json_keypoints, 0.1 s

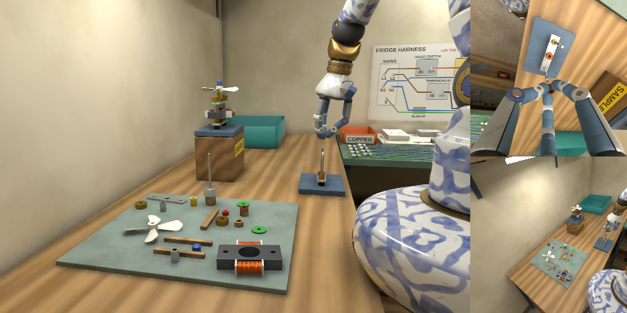R 330 -338 139, 17 0 -99, 99 -2 17, 7, tips 0 -8 146, 12 7 150, -12 5 149. Base. Camera 211 558 290, 37 -90 -24, -92 -38 -1
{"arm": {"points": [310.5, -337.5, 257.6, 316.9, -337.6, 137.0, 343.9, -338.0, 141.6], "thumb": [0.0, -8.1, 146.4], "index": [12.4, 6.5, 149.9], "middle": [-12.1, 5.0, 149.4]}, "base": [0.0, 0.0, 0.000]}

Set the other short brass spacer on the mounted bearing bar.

{"arm": {"points": [308.2, -339.8, 255.0, 318.0, -340.5, 134.9, 337.7, -340.8, 138.2], "thumb": [0.0, -7.9, 146.8], "index": [7.3, 4.8, 148.0], "middle": [-7.8, 4.5, 147.9]}}
